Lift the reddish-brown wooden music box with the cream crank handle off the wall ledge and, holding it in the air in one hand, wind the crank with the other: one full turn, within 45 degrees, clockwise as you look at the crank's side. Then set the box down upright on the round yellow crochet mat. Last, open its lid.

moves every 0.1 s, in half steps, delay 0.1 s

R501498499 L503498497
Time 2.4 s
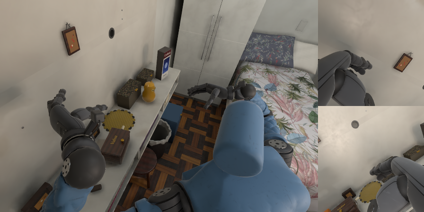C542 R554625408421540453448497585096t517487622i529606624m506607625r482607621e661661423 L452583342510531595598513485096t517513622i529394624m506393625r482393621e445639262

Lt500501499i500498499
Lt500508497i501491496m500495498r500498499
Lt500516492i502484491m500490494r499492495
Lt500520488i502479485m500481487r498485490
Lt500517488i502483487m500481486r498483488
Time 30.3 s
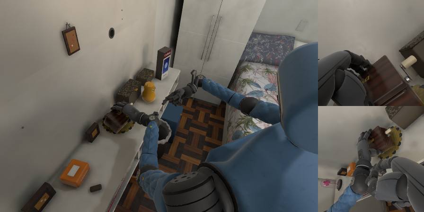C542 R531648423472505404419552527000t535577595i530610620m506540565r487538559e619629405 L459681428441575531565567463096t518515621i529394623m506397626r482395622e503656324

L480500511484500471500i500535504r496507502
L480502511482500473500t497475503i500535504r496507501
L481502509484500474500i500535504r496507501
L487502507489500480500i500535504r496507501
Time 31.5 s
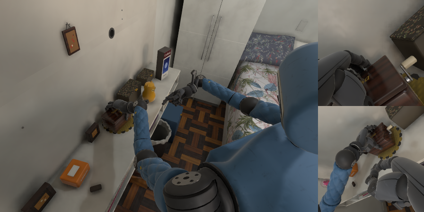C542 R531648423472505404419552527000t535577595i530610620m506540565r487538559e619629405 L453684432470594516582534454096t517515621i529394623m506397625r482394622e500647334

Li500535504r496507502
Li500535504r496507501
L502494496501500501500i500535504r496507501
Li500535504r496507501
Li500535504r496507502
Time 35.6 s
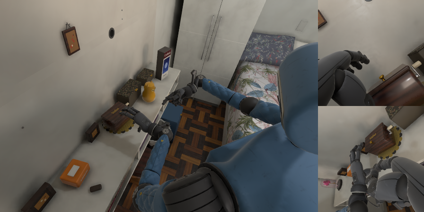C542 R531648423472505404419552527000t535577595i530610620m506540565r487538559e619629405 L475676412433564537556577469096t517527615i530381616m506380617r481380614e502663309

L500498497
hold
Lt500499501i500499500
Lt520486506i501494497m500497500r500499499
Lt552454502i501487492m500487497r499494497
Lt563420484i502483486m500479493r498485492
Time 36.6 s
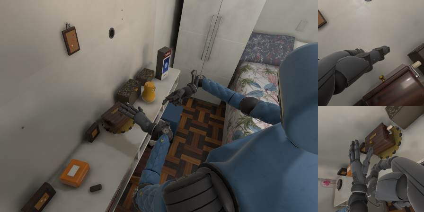C542 R531648423472505404419552527000t535577595i530610620m506540565r487538559e619629405 L475676412433564537556577469040t576412580i533360600m506350604r479360601e502663309

Lt494498502i500501501m500511509r500503502
Lt491506511i499511510m500560523r503532519
Lt483513516i497522516m500602497r508584512
Lt474516514i497524515m500593454r508599469
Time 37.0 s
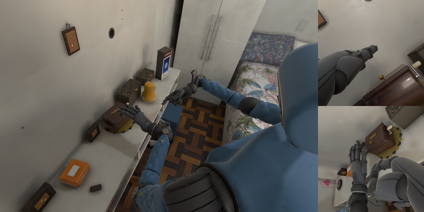C542 R531648423472505404419552527000t535577595i530610620m506540565r487538559e619629405 L475676412433564537556577469013t563407584i532368608m506386624r480377612e502663309

Lt476513508i498516508m500551444r505568443
Lt485510502i499509503m500512465r501523450
Lt494508498i499506502
Lt497508496m500500494r500500494
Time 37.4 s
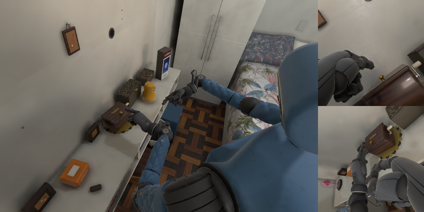C542 R531648423472505404419552527000t535577595i530610620m506540565r487538559e619629405 L475676412433564537556577469000t539416600i530389621m506460570r487463563e502663309

L501502499t498509493i500497498
L503516497i501494497
L504534496t499503499i501494497
L503558497t499501500i501495498m500500499
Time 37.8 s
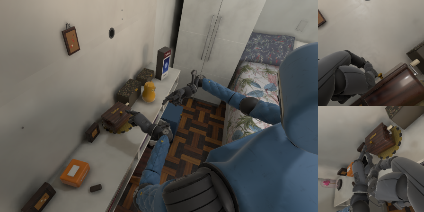C542 R531648423472505404419552527000t535577595i530610620m506540565r487538559e619629405 L475679412433564537556577469000t537424595i529393623m506460565r487463560e502663309

L500570497
L496568501t499500499
L489554505t499499499i500498498
L483530508i500500499
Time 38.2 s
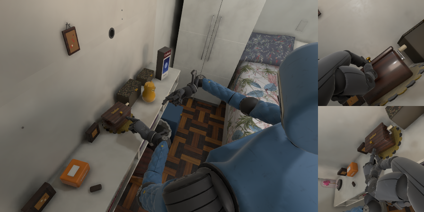C542 R531648423472505404419552527000t535577595i530610620m506540565r487538559e619629405 L475694413433564537556577469000t536424595i529390622m506460564r487463560e505663311

L483508508i500499499
L487490504
L493476501
L496468501i500497498
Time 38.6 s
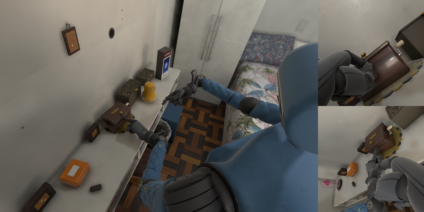C542 R531648423472505404419552527000t535577595i530610620m506540565r487538559e619629405 L472696414433564537556577469000t535423594i529394623m506460564r487463560e505662313

L494464500i501495497
L493460501i501495497
L490458504i501494496e483492505
L484456507i501494496
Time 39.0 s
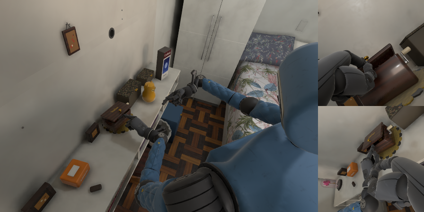C542 R531648423472505404419552527000t535577595i530610620m506540565r487538559e619629405 L470688415433564537556577469000t535423594i529394624m506460564r487463560e503662312

L477456511i501494495
L470458515i501494495
L463458519i501494494
L458462523i501494495
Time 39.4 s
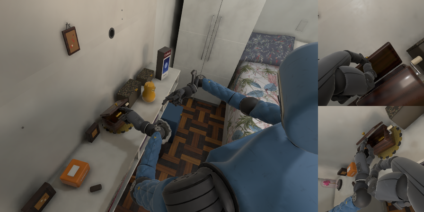C542 R531648423472505404419552527000t535577595i530610620m506540565r487538559e619629405 L465679418433564537556577469000t535423594i530389620m506460564r487463560e499660314

L456466523i501493495
L454470524i500499499
L456476523i500503502
L460482522i499506505
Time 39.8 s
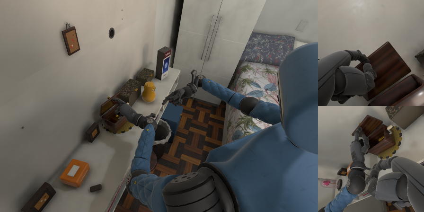C542 R531648423472505404419552527000t535577595i530610620m506540565r487538559e619629405 L455673424433564537556577469000t535423594i530384615m506460564r487463560e495656318

L464488517
L473492515i500502502
L483494508i500502501
L500492497i500501501
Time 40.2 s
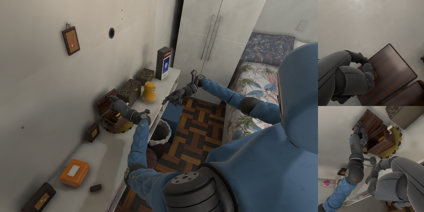C542 R531648423472505404419552527000t535577595i530610620m506540565r487538559e619629405 L447671428433564537556577469000t535423594i530389620m506460564r487463560e493652323

L520490486
L542484474
L556478466e506518475
L563476462
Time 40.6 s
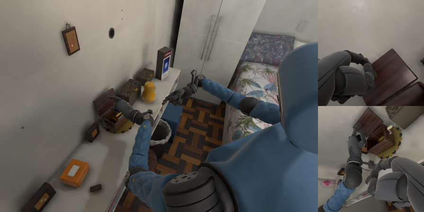C542 R531648423472505404419552527000t535577595i530610620m506540565r487538559e619629405 L453669425433564537556577469000t535423594i530390621m506460564r487463560e493654320

L567474461
L572470459
L567468461
L553472469
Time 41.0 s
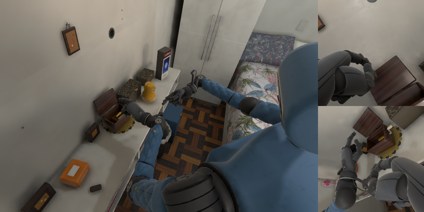C542 R531648423472505404419552527000t535577595i530610620m506540565r487538559e619629405 L468663416433564538556577469000t535423594i530390621m506460564r487463560e497659314

L537480478
L519488488
hold
hold
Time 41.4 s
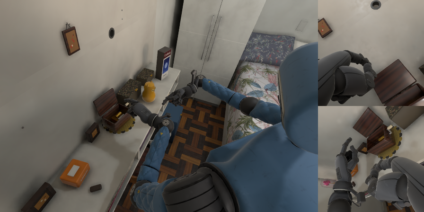C542 R531648423472505404419552527000t535577595i530610620m506540565r487538559e619629405 L474660413433564537556577469000t535423594i530390621m506460564r487463560e500661311

L501498499
hold
hold
L501498499
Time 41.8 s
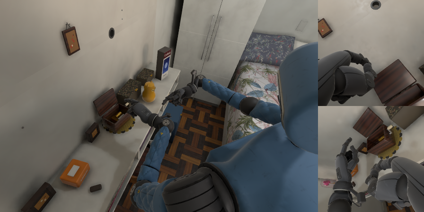C542 R531648423472505404419552527000t535577595i530610620m506540565r487538559e619629405 L474660413433564537556577469000t535423594i530390621m506460564r487463560e500661311

hold
hold
hold
hold
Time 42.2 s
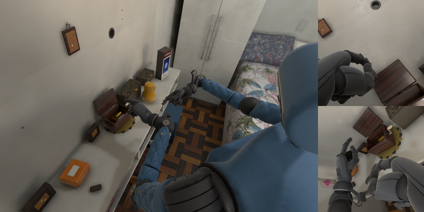C542 R531648423472505404419552527000t535577595i530610620m506540565r487538559e619629405 L475660413433564537556577469000t535423594i530390621m506460564r487463560e500661311

hold
hold
hold
hold
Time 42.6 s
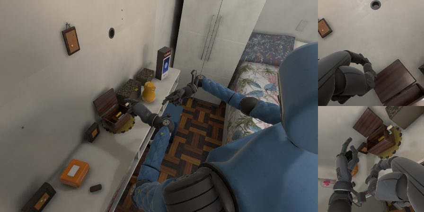C542 R531648423472505404419552527000t535577595i530610620m506540565r487538559e619629405 L475660413433564537556577469000t535423594i530390621m506460564r487463560e500661311

hold
hold
hold
hold
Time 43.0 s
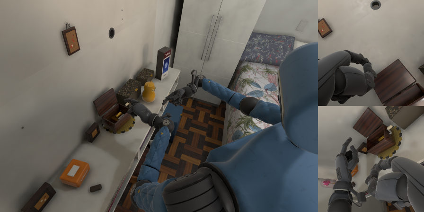C542 R531648423472505404419552527000t535577595i530610620m506540565r487538559e619629405 L475660413433564537556577469000t535423594i530390621m506460564r487463560e500661311

hold
hold
hold
hold
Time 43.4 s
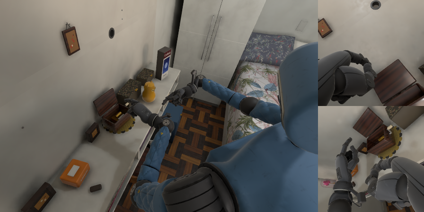C542 R531648423472505404419552527000t535577595i530610620m506540565r487538559e619629405 L475660413433564537556577469000t535423594i530390621m506460564r487463560e500661311

done
